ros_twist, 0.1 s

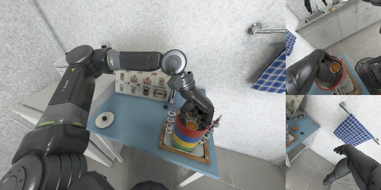R 394 -341 1101, 0 0 -100, 97 26 0, 96, tips 15 -12 123, 21 106 124, 4 106 125, -13 107 122, -28 104 102. L 370 27 972, -26 -1 -97, -21 98 5, 20, tips 16 -23 124, 16 -71 125, 6 -45 63, -10 -43 55, -22 -42 51. Base. Head 34 35. Camera 141 48 1282, 59 46 -66, 55 -83 -9

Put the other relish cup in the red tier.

right_twist: {linear: {x: 0.000, y: 0.000, z: 0.000}, angular: {x: 0.00, y: 0.00, z: 0.00}}
right_gripper: {position: 0.096}
right_thumb: {thumb_x: 0.000, thumb_y: 0.000, thumb_z: 0.000}
right_index: {index_x: 0.000, index_y: 0.000, index_z: 0.000}
right_middle: {middle_x: 0.000, middle_y: 0.000, middle_z: 0.000}
right_ring: {ring_x: 0.000, ring_y: 0.000, ring_z: 0.000}
right_little: {little_x: 0.000, little_y: 0.000, little_z: 0.000}
left_twist: {linear: {x: 0.000, y: 0.000, z: 0.000}, angular: {x: 0.00, y: 0.00, z: 0.00}}
left_gripper: {position: 0.020}
left_thumb: {thumb_x: 0.000, thumb_y: 0.045, thumb_z: 0.010}
left_index: {index_x: -0.001, index_y: -0.046, index_z: 0.010}
left_middle: {middle_x: 0.000, middle_y: 0.000, middle_z: 0.000}
left_ring: {ring_x: 0.000, ring_y: 0.000, ring_z: 0.000}
left_little: {little_x: 0.000, little_y: 0.000, little_z: 0.000}
cmd_vel: {linear: {x: 0.000, y: 0.000}, angular: {z: 0.00}}
head: {pan: 0.00, tilt: 0.00}
